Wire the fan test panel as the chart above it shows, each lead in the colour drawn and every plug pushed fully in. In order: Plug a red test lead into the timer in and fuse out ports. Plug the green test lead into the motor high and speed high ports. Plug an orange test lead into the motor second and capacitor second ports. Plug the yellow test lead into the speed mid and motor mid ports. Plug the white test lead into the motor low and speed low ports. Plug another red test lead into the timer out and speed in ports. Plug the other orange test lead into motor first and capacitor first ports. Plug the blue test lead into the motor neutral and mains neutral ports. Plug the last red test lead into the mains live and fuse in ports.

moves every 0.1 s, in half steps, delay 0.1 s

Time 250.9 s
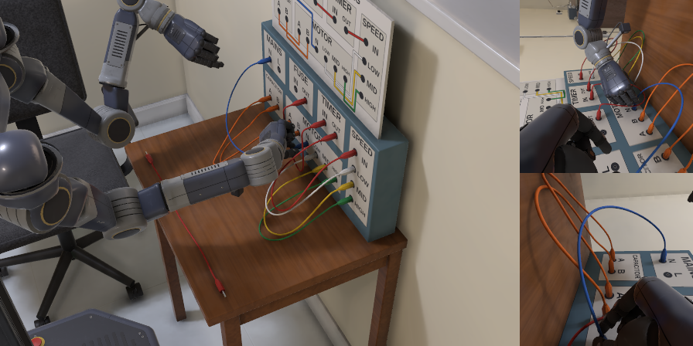C543 R514764552564563544460479589000t515537625i516556626m507543574r490540566l479539559e422749486 L470724587570564531459500591012t515472625i515434625m506456574r490460566l479461560e406748557

R504498500t501509497i502489497m500500499r500500499
R506496501t501515494i503480494m500500497r500500497l500500498
R508496501t502521491i505475490l501500497
R512496498i505476490m500500497r500500497
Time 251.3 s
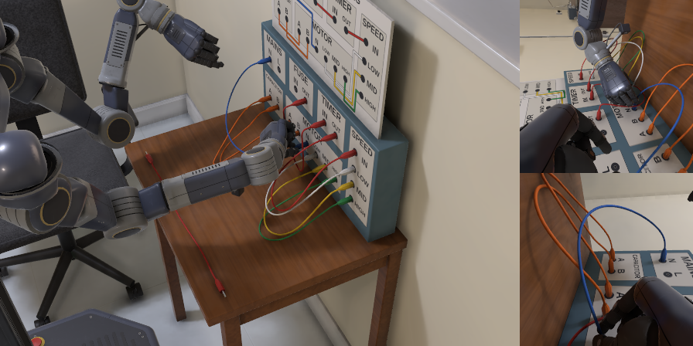C543 R514764552564563544459479589000t516538625i516554626m507543572r490540564l478539558e423748487 L470724587570564531459500591012t515472625i515434625m506456574r490460566l479461560e406748557

R514494497m500500497r500500497l501501497
R517494496m500500497
R519492497m500500497r500500497l500500498
R520492500t501522491m500500497r500501497l500500498
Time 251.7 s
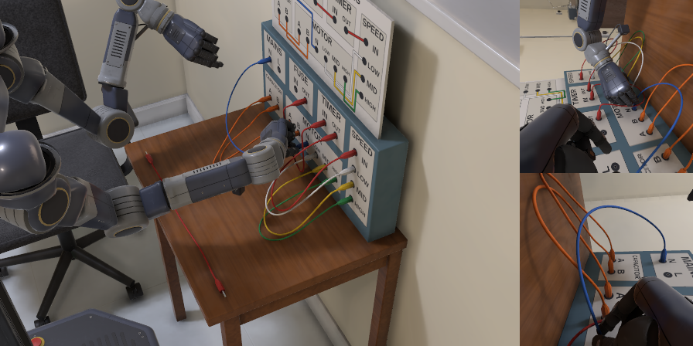C543 R514764552563564544459480589000t516539625i516554626m507543569r490540561l479540555e424748487 L469724587570564531459500591012t515472625i515434625m506456574r490460566l479461560e406748557

R521492502
R521494502m500500497r500501497l500501498
R523494501
R524494500
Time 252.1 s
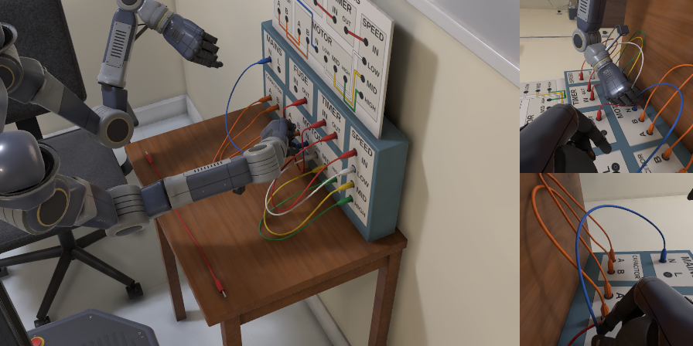C543 R514764552563564544459480589000t517538625i516553626m507543565r490541558l479540552e425747487 L469724587570564531459500591012t515472625i515434625m506456574r490460566l479461560e406748557

R528494497m500501498r500501499l500501499
R528492497
R527490499
hold
